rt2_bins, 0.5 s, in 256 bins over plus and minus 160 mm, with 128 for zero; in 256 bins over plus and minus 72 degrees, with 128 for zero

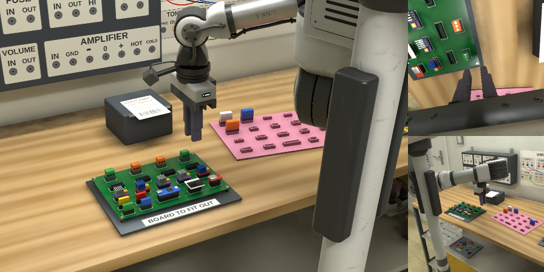R 648 -110 71, 0 -1 -100, 97 -25 0, 18. Base. Camera -144 604 628, 64 -61 -47, -68 -73 2

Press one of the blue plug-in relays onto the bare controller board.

0 147 43 132 129 128 120 202 128 128 128
